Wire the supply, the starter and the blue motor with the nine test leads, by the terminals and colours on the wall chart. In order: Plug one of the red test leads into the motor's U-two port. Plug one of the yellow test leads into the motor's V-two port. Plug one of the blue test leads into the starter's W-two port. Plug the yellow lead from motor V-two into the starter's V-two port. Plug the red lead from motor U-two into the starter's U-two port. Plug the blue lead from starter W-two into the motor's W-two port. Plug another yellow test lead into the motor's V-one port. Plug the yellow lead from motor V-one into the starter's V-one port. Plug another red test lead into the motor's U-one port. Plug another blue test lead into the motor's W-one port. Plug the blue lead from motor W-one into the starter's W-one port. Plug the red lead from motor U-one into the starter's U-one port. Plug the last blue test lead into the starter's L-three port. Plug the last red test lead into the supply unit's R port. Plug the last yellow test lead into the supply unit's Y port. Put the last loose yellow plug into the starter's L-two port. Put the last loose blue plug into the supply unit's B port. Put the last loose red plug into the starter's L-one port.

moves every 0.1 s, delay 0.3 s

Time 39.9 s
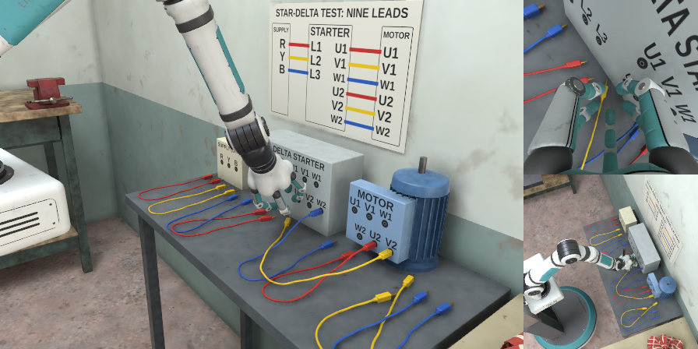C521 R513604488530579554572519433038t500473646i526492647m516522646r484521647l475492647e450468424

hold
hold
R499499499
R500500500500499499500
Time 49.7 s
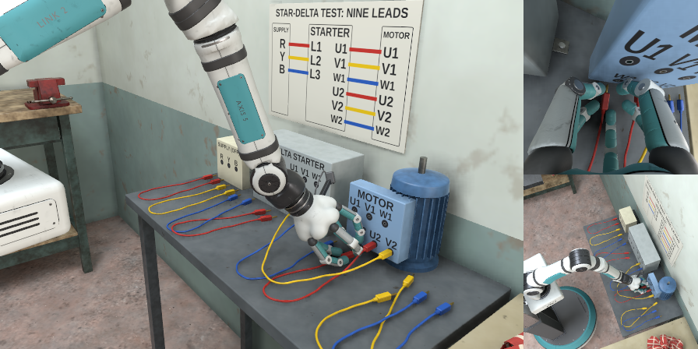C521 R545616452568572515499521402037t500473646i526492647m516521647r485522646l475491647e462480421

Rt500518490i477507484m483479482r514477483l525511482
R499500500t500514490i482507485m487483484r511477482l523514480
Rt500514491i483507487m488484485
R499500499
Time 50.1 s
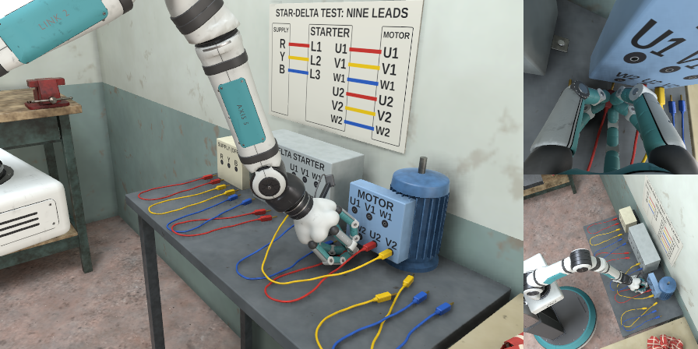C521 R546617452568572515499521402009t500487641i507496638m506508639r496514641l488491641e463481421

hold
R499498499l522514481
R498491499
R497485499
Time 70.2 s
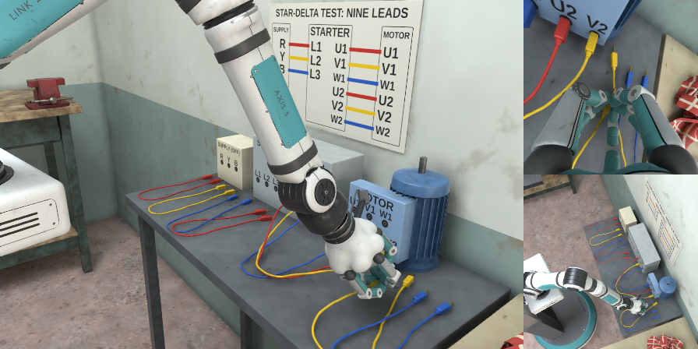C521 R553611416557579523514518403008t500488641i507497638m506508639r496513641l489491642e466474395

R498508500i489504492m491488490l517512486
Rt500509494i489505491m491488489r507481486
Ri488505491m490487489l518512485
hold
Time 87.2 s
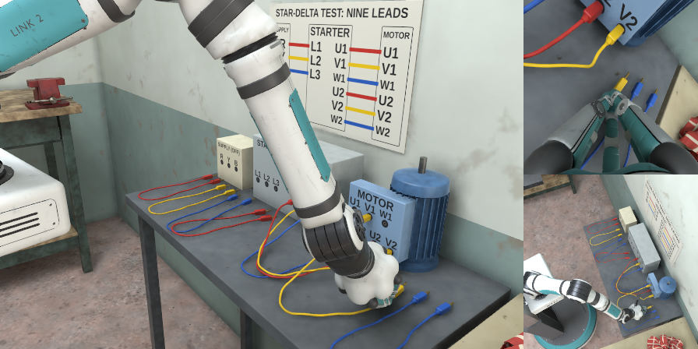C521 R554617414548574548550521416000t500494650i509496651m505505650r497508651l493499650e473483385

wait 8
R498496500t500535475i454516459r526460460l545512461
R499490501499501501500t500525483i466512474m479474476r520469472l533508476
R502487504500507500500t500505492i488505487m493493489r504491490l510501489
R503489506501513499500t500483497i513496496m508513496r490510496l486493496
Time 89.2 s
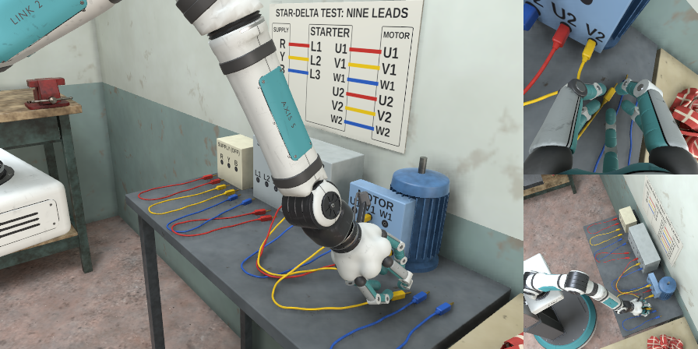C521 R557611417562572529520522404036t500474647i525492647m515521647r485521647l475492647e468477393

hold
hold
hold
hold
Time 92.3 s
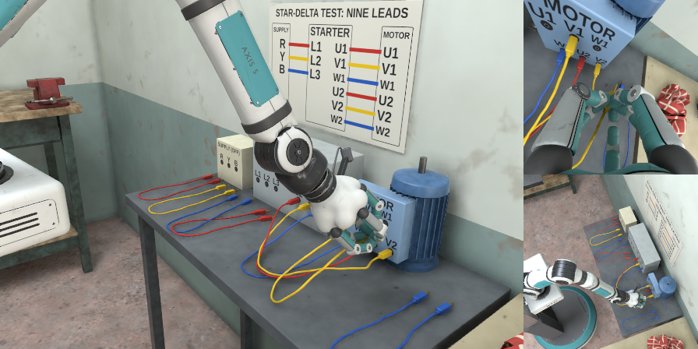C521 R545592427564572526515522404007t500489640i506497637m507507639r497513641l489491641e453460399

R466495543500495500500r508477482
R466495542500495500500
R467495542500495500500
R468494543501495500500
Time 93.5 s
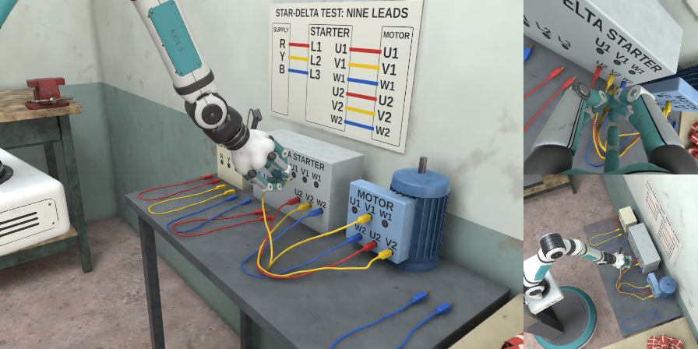C521 R510587480558572537533521408007t500489640i506497637m507507639r497513641l489491641e434454420

hold
R500498499500500500500r507477482
R500499499
hold
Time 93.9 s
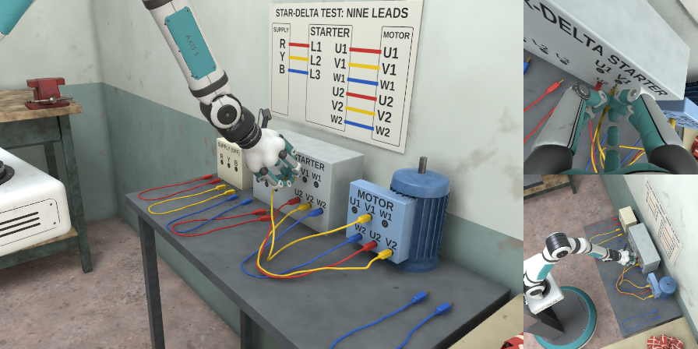C521 R516588487558572539535521409007t500489640i506497637m507507639r497513641l489491641e437458424

hold
hold
Rl521515481
R500499498r507476482
hold
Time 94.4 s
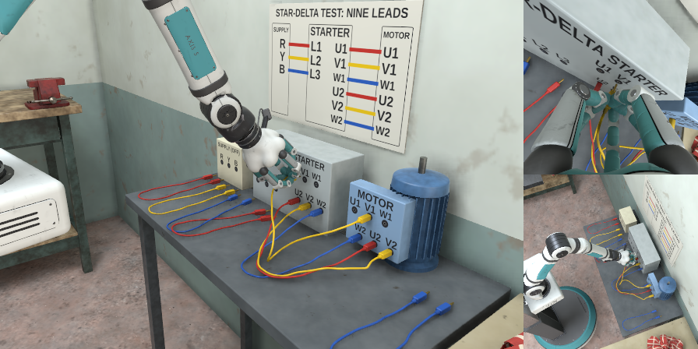C521 R516588487558572539535521409007t500489640i506497637m507507639r497513641l489491641e437458424

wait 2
R503499500500500501500
R506500501
R506502500500500501500
R504504499
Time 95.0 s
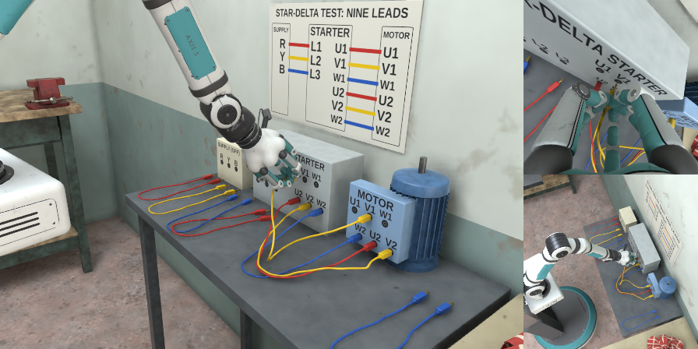C521 R516588486557572539535521409007t500489640i506497637m507507639r497513641l489491641e437458424

R503503499
R503502499
R502501500r506476482
R503500501
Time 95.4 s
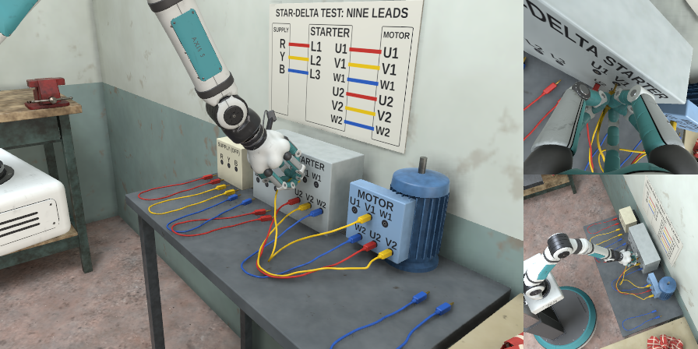C521 R518590487557573538534522409007t500489640i506497637m507507639r497513641l489491641e439460425

R505499503
R508499504
R510498506
R511498507
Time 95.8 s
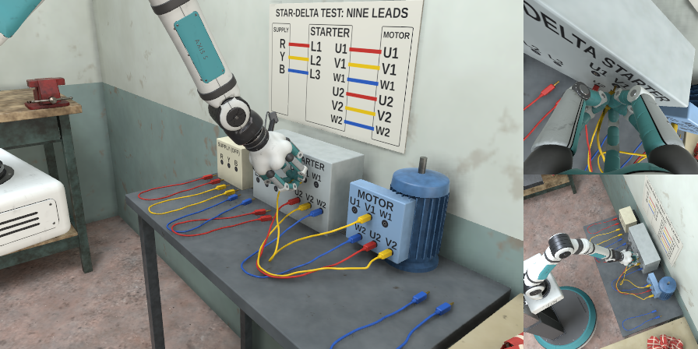C521 R519591488556573538534522409007t500489640i506497637m506507639r497513641l489491641e440461425

R510498506
R506499503
R502498500r510478482l522514482
R498498497
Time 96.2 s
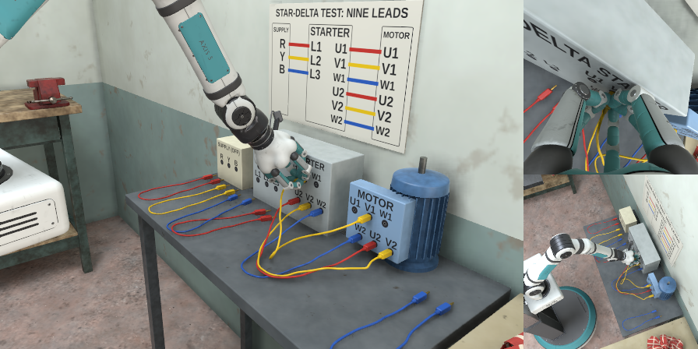C521 R522591490556574538534521409007t500489640i505498637m506508639r497513641l489491641e441462426

R497498497
R498499497
hold
hold
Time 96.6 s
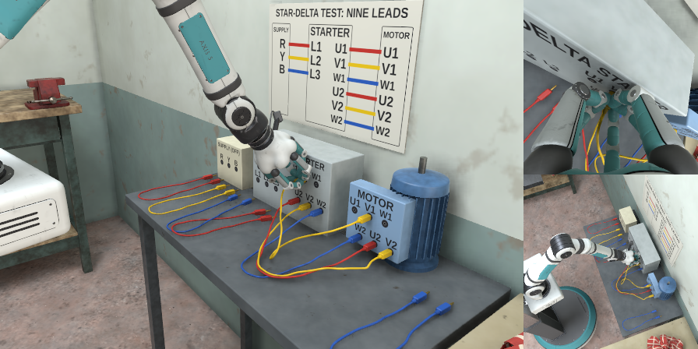C521 R521591489557573539534522409007t500489640i505497637m506508639r497513641l489491641e441462426

Rt500506497i492503495m493492494r505488492l511507492
Rt500500499i499500500m500499500r500499500l501500500
Rt500499500i501500500m500501500r500501500l499500500
Rm500500499r500500499
R499499498t500499500i503500500m501502500r498501500l498500500
Rt500491503i512497505m506508503r492506502l491500502
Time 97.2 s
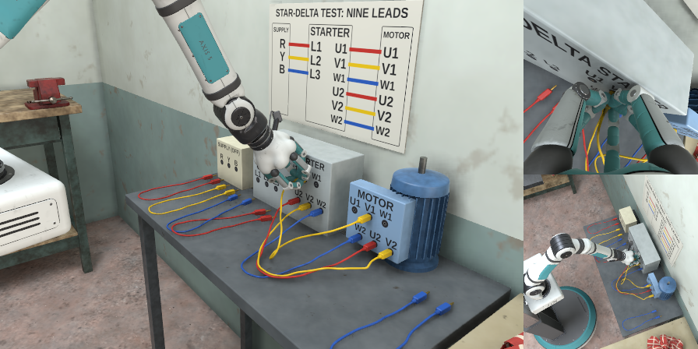C521 R521590489557573539535522409008t500488641i506497638m507508640r497513642l489491642e441462426

Rt500487504i517495506m508512505r490509503l488499503
Rt500487504i517495507m508512505r489508504l487500504
Ri518495507l491500503
Rt500496502i520494507m503505502
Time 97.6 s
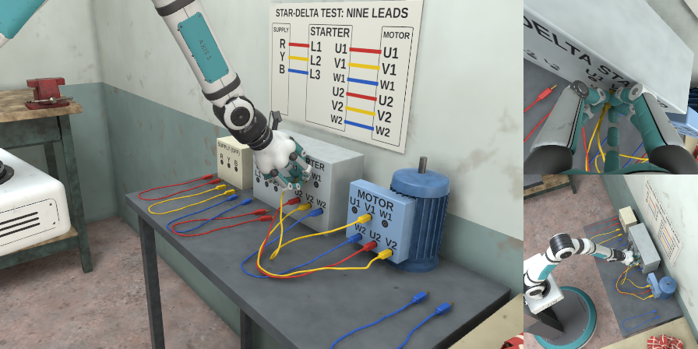C521 R521590489557573539534522409016t500484642i510496639m509511641r494516643l485490643e441462426

R502497500t500498501i522494507
R501497500t500498501i523493507m501502501r499501500l498501500
R501497499i524493506r499501500
R500497498i524492505
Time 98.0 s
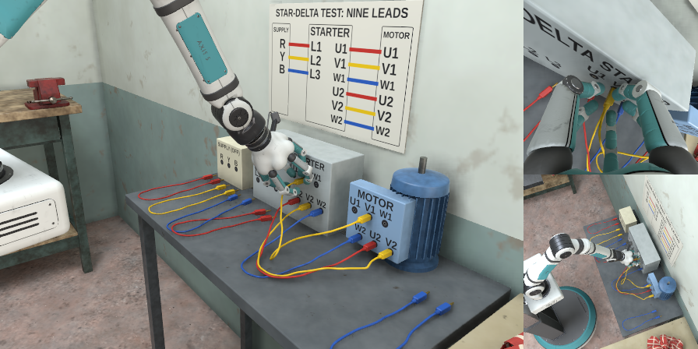C521 R520591488556573538534521409041t500471646i517494642m517523646r484524646l473490646e441462426

R498495497i523493505
R496494496i520493504
R493490494t500504500i500500501m498498500r502497500l503501500
R490484491i492502499m498497500
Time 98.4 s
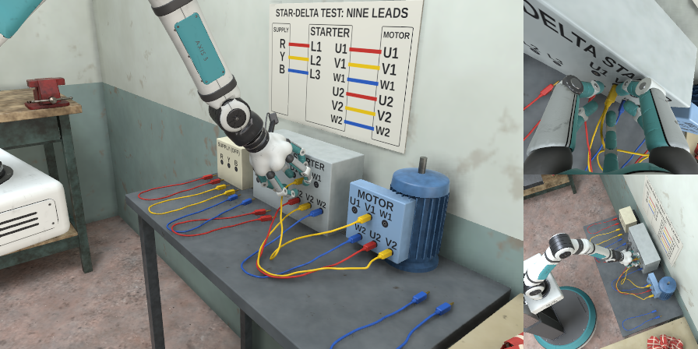C521 R519591487557573538534522409044t500470647i527492646m518524646r483525646l471491646e440461425

R480483491500501500500t500503500i490503498l503501500
R469488494500504500500i493502498m500499500r500499500l501500500
R464495506500506500500i495501499m500499500r500499500l501500500
R466501522500507500500
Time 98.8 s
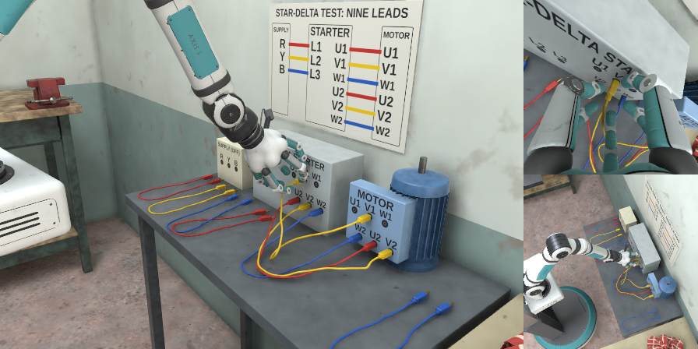C521 R516587485557573539534522409041t500472647i535489649m517523647r484523646l473491646e437457423

R473512530500508500500
R484529526500508500500
R494542518500508499500
R502547512500508499500
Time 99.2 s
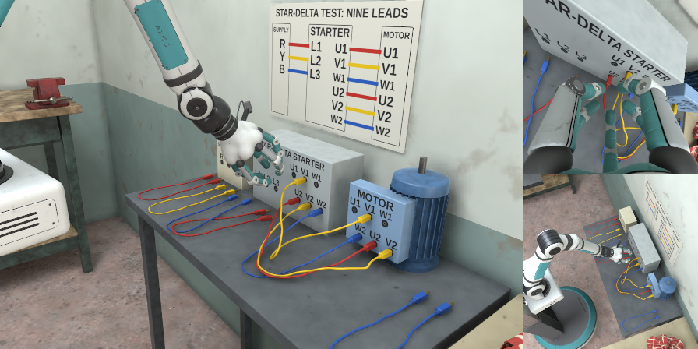C521 R502585488560572534528522406038t500473647i527491647m516522646r484522646l474492646e429454424

R504543507501506500500
R505533503
R504520501
R502508499
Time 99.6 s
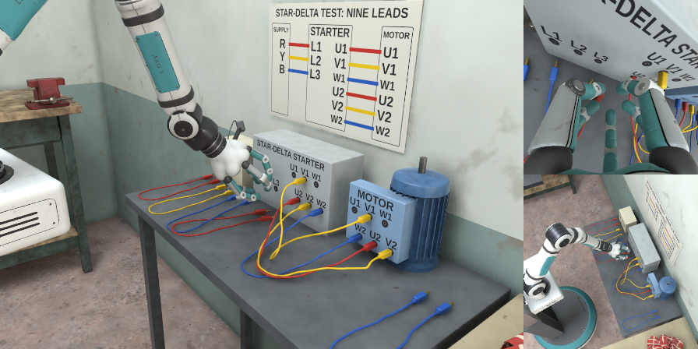C521 R499604498564572526515521403038t500473647i526491647m516521646r484522646l474492646e433470443

hold
hold
hold
R502506498500498500500
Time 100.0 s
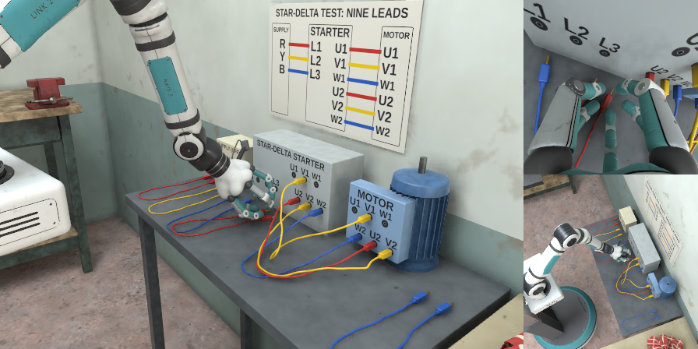C521 R500611498564572525514522403038t500473647i526491647m516521646r484522646l474492646e435474445

R505512497499496500500
R505513497
R504509499t500502500i498501500m499499500r501499500l501500500
R501505499t500501500
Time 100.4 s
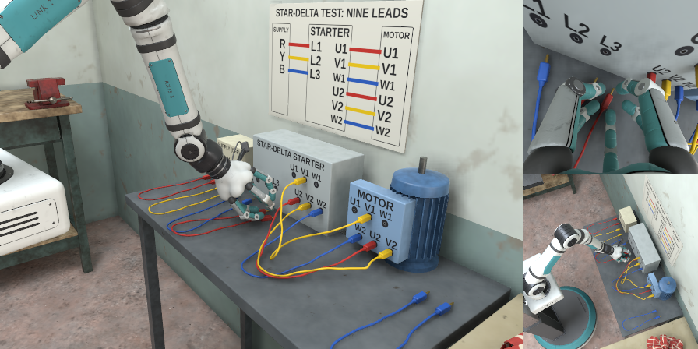C521 R501613498564572527516521404038t500473647i526491647m516521646r484522646l474492646e436475446

R501503499t500507497i490503496m494492496r505493497l507503497
Rt500515492i479507488m487483489r511483490l518507490
R501502499t500518491i477508486m485480486r512481487l521508488
R500501499t500518489i476508483m485479483r514478482l525510483
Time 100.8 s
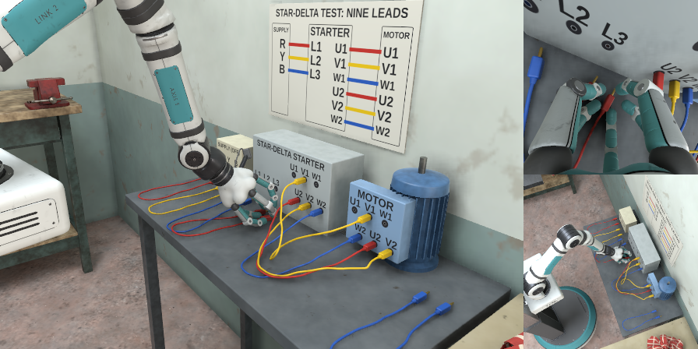C521 R502616498563572527517521404034t500474647i524492647m515521646r487520646l478491645e438478447

Rt500511494i485505490m490487490r509481486l518511487
R500500499m491487489l518512486
R500500499t500512492i484506487m488484485r510479482l521514482
Rm488484485r510478482
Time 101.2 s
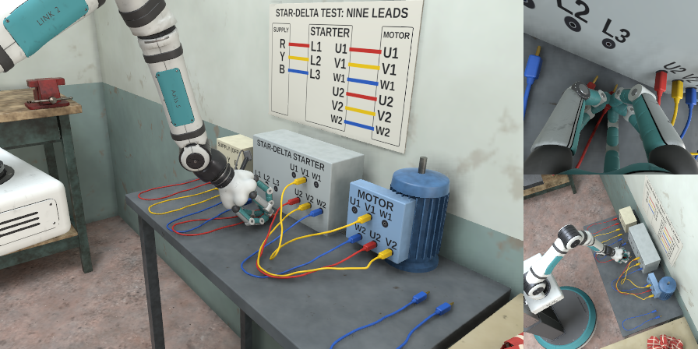C521 R502618498563572527517521404007t500488640i507497637m506508639r496513641l488491641e439479447

R499496499
R496487497
R493477495
R492466493501499499500
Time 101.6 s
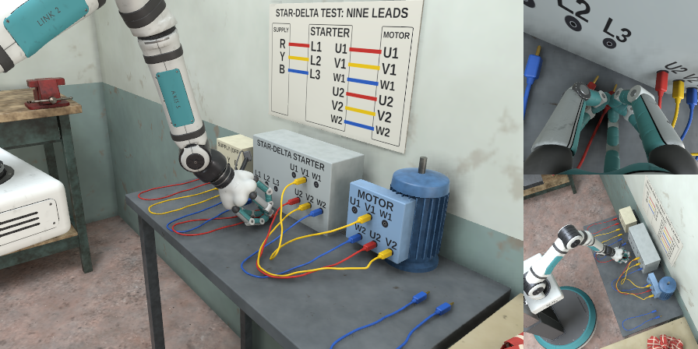C521 R502618498564572527517521404007t500489640i506497637m506508639r497513641l489491641e439479447

R492459491500498500500
R494454489500497500500
R497454485500497500500
R507464476500497500500r509478483
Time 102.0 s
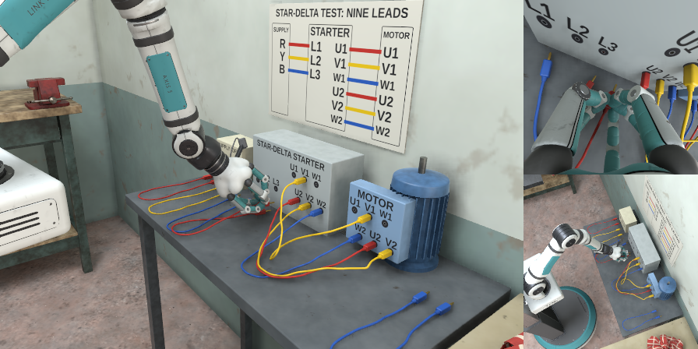C521 R499607496564572528519521404007t500489640i506497637m506508639r497513641l489491641e435472443

R518477467500497500500
R526489460500497500500
R530496458500497500500
R531499457500497500500
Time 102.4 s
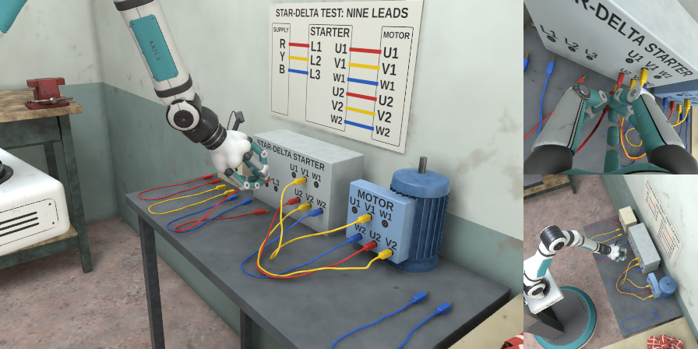C521 R500590488562572531523521405007t500489640i506497637m506507639r497513641l489491641e429458431

R531500457500497500500
R531499457500497500500
R531499458500497500500
R530500460500497500500r508478482
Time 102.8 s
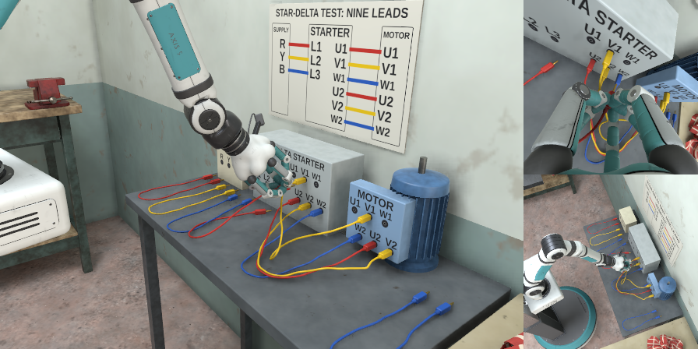C521 R512589471561572534528521406007t500489640i506497637m506507639r497513641l489491641e435455420

R530501465500497500500
R532505481500497500500
R533508498499497500500
R526510508
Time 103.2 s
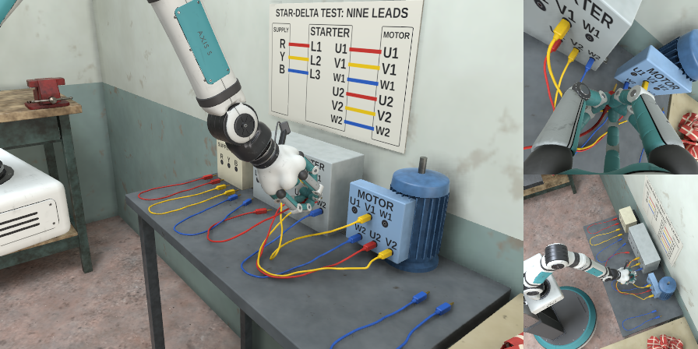C521 R526589454559572537532522408007t500489640i506497637m506507639r497513641l489491641e442455410

R518507509500499499500
R508503506
R502500502
hold
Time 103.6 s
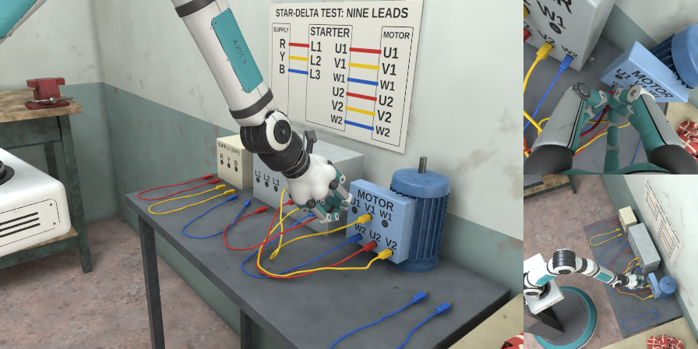C521 R538593453557573538535521409007t500489640i506497637m506507639r497513641l489491641e451461408

hold
hold
hold
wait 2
R502499501501499500500r507477482
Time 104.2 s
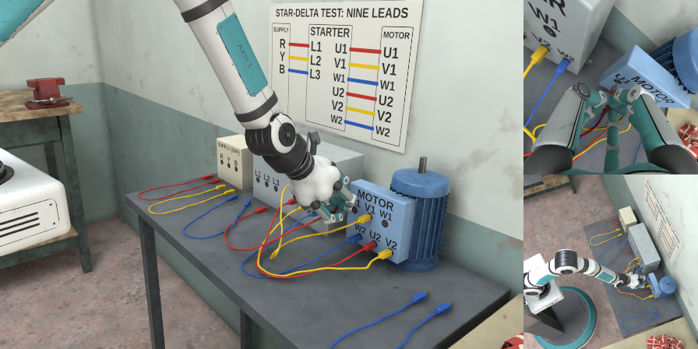C521 R540593454558572539535521409007t500489640i506497637m506507639r497513641l489491641e452463409

R504500502501498500500
R505502501
R504503500
R502504499
R502503499
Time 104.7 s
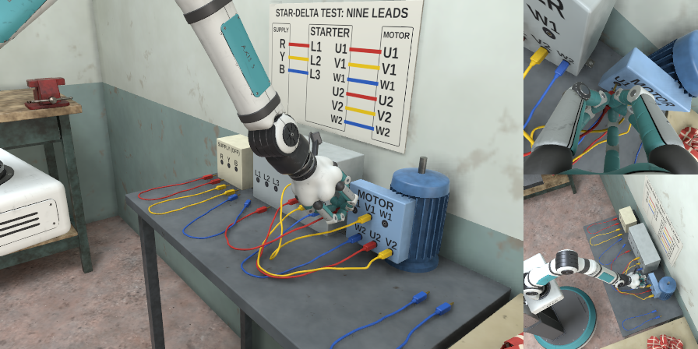C521 R541594455557572540537522409007t500489640i506497637m506507639r497513641l489491641e453463409

R502500500
R502499501
R504499503
R507499506
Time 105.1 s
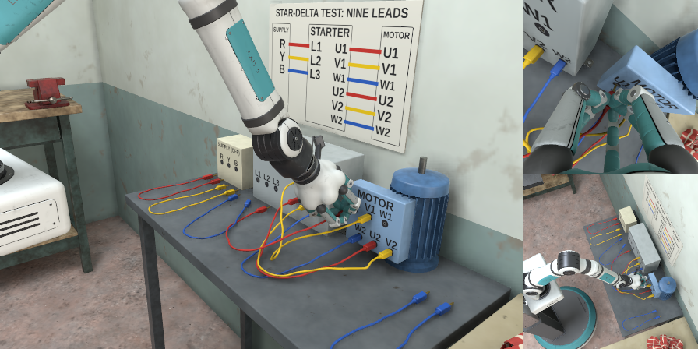C521 R543595455557572540537522410007t500489640i506497637m506507639r497513641l489491641e455465409

R510499507
R510499508
R508498507
Rr510479482
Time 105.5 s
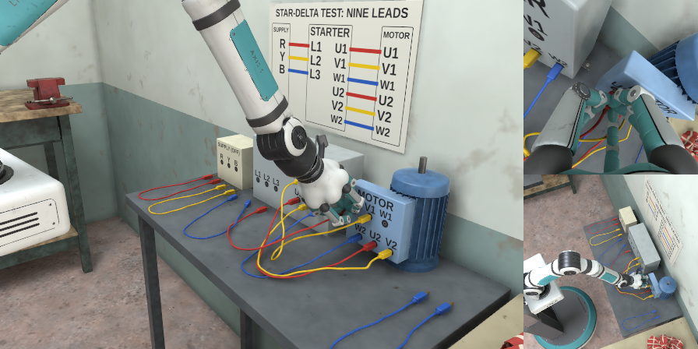C521 R544596456557572540536522409006t500489640i506497637m506508639r496513641l488491641e456466410

R501498501
R497498498
R497498497
R497498498
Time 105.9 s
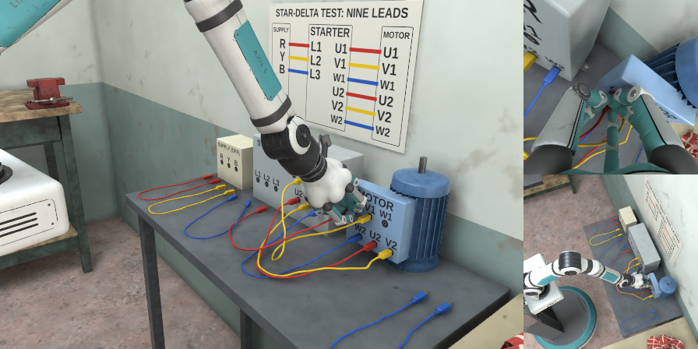C521 R546596457557572540536522409007t500489640i506498637m505508639r496513641l488491641e456467411

hold
hold
Rt500506496i492503494m494492493r505488492l511507492
Rt500499500i499500500m500499500r500499500l501500500
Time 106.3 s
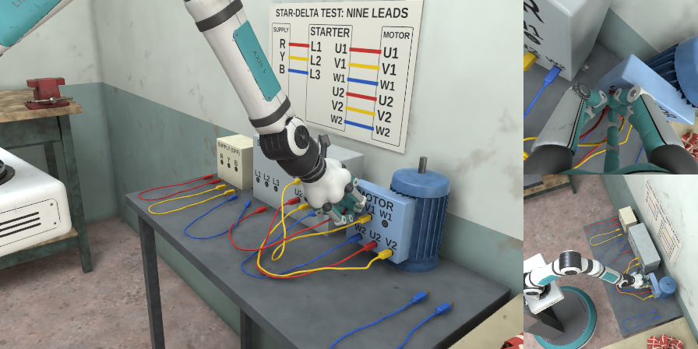C521 R545595457557572540537522410007t500489640i506497637m506508639r496513641l489491641e456466410

Ri501500500m500501500r500501500l499500500
R498499498m500501500
Rt500498500i504499501m502503501r498502500l497500500
Rt500490503i513496505m507509504r492506502l490500503
Rt500487504i517495506m509512505r490508503l487499504
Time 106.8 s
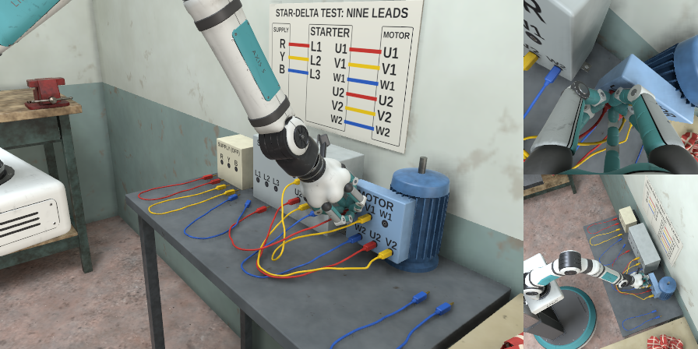C521 R545595457557572540537522410011t500486641i508496639m507509640r495515642l487490642e456466410

Rt500488505i516496506m508511505r490507504l486500504
Rt500492503i517495506m505508503r493506503l492500502
Ri518495507m503505502r494504503
R501498501t500497501i520494507r495504502l498501501
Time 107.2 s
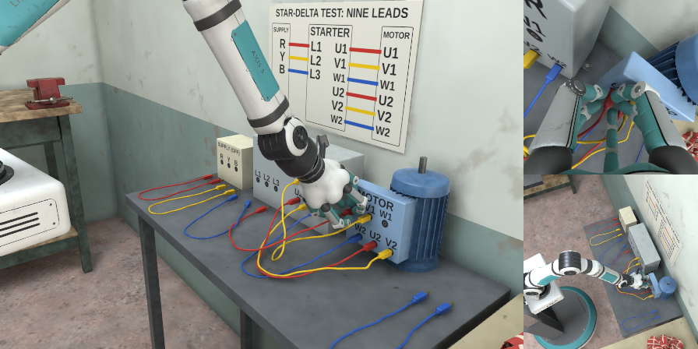C521 R544596456557572540537522409031t500476644i515494641m513518644r488520644l477490645e456466410

R501498500i522494506m502503501r496503501
R500497499i523493506
R498496498i523493505m502504501
R497496497i522493505m502504502
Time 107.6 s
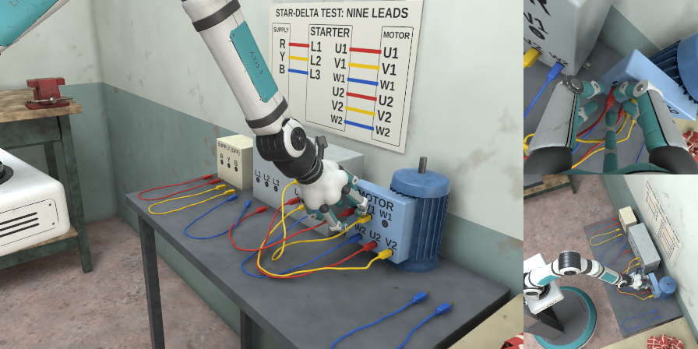C521 R544596456557572540537522410043t500470646i520494644m517522646r482525647l471490646e456466410

R495496496
R492491494t500504500i499500501m498499501r503497500l503501500
R489484491i492502499m497497500r504496500l504501500
R486484483t500503500i489503498m497496499r504496499
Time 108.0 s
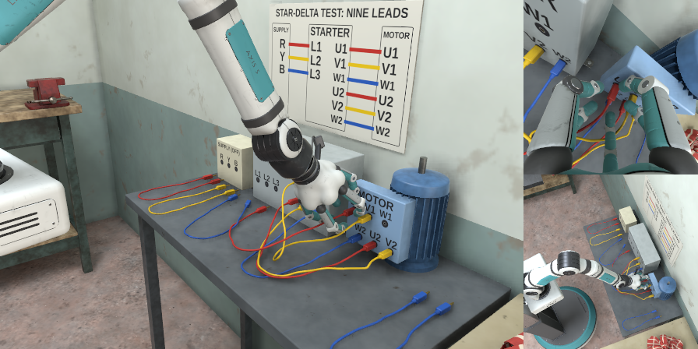C521 R542595455557571540537522410047t500469647i533490648m519524647r480526647l471491647e455465409

R485489473i494502498
R494494465i495501499
R510497460
R523499458
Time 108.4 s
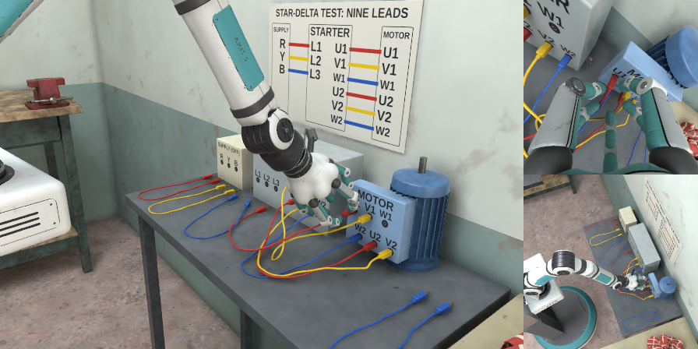C521 R537590449557571540537522410039t500473647i529491648m516522647r484523647l474492647e451460406

R529500458500501501500
R530500458
R530499458
R531501460
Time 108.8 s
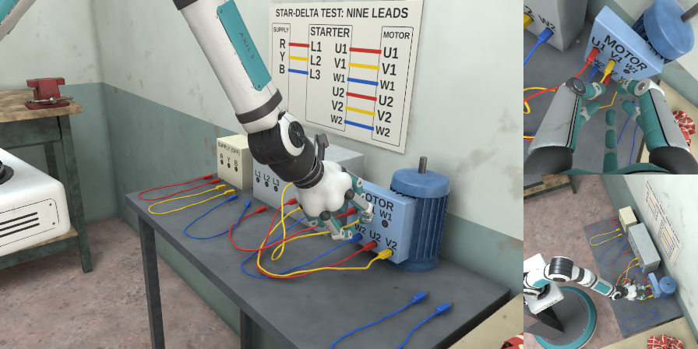C521 R543589433557572540537522410038t500473647i526492647m516522647r484522646l474492647e451459398

R533506464
R535515472
R536525481500501500500
R534531490
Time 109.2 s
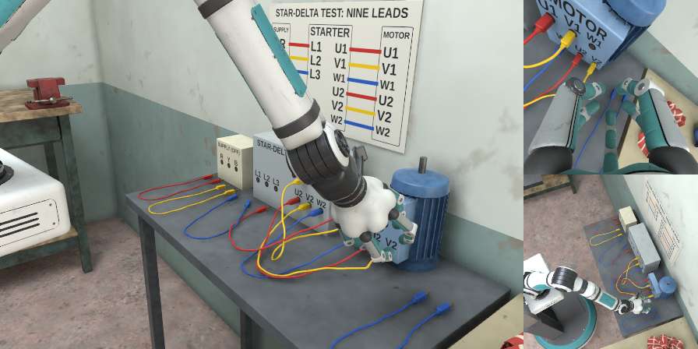C521 R558591414557572540536522409038t500473647i525492647m516522647r484522646l474492647e460466387

R531533494499501499500
R524530498
R514524501
R505515502
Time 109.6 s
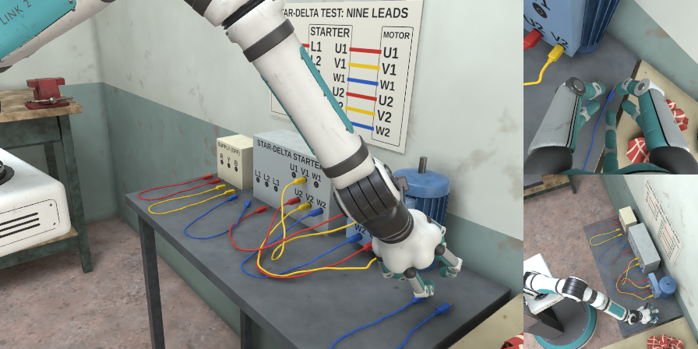C521 R572602408556572540535523409038t500473647i525492647m516522647r484522646l474492647e469477385

hold
hold
R499499500
hold
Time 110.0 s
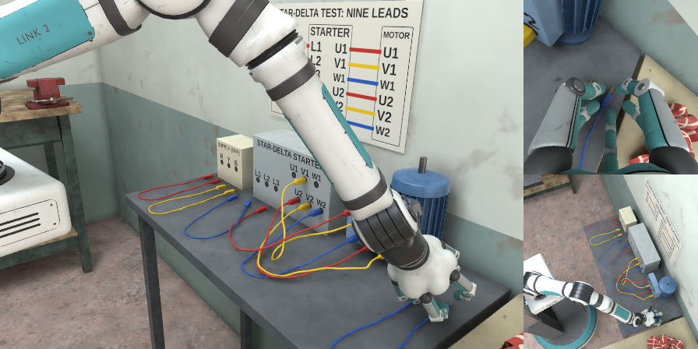C521 R578611408557572539535522409038t500473647i525492647m516522647r484522646l474492647e475488385

R501502500
R503508500
R504512501
R504511502
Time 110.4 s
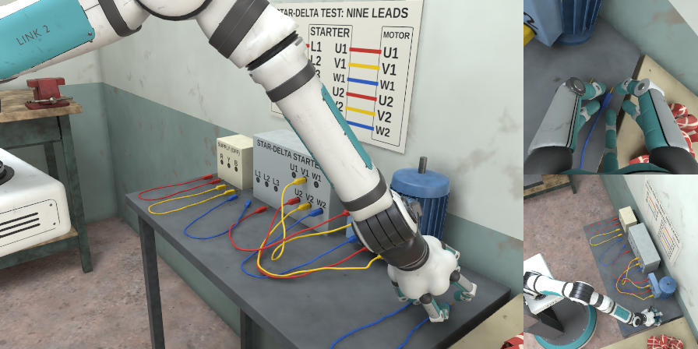C521 R578611408557572539535521409038t500473647i525492647m516522647r484522646l474492647e475488385

R501507501t500503500i497501500m498497500r502498500l503501500
R500503500t500504499i495502498m497496498r501497499l504502499
R499503500t500511495i485505493m491488493r506489495l512505494
Rt500519489i474509484m484478484r514479486l524509485
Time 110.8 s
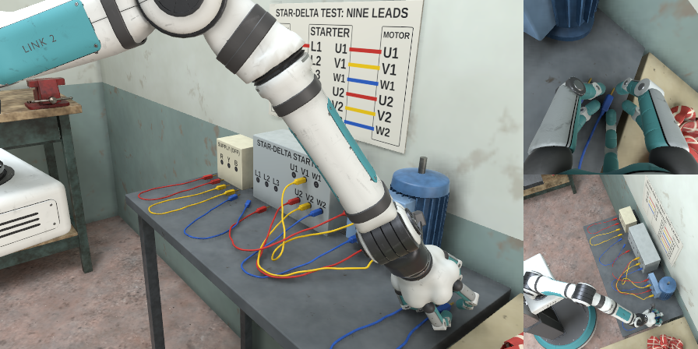C521 R580616408557572539535522409037t500473647i525492647m516522647r486521646l476491646e477493385

R499502500t500518490i476508485
R499500500t500517489i478507483m486481484r513477481l524512481
R499499500t500507496i490504493m493490493r506484490l515511489
R499499500t500512492i483506487m489484486r511478483l522514482
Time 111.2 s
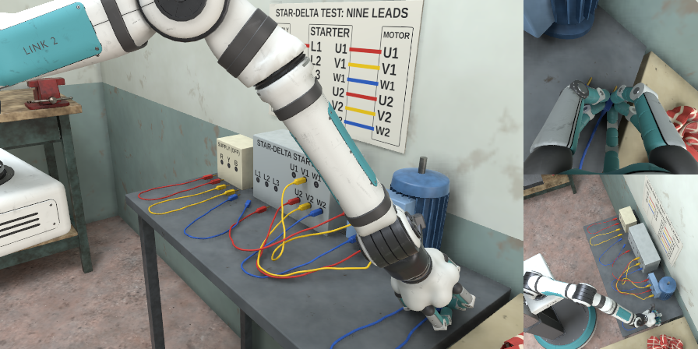C521 R580618408557572539535521409010t500487640i509497639m506508639r495514641l488492641e478494385

hold
Ri483506486r510478482l522514481
R496493498
R490484494
